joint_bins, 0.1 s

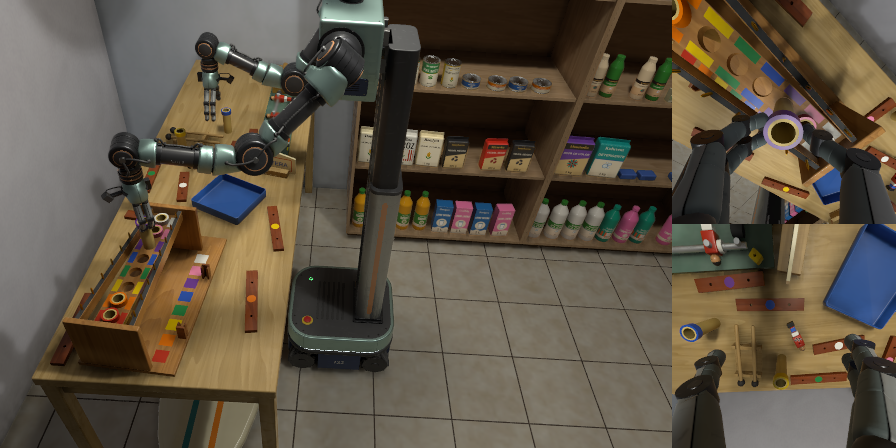R joints 24 -5 91 -5 -115 -90, 528 -209 250, 0 0 -100, 0 100 0, 126, tips 0 -75 146, 12 74 147, -12 74 147. L joints 41 23 60 17 -102 114, 595 436 257, 0 0 -100, 58 -81 0, 34, tips 0 26 145, 12 -25 146, -12 -24 146. Torso joints 931. Base. Camera 78 1501 1260, -1 -74 -67, -100 -3 5

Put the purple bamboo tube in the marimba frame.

128 128 128 128 128 128 255 128 128 128 128 128 128 128 128 128 127 127 123 127 133 127 39 128 128 128 128 128 128 128 128 128 128 128 128 128
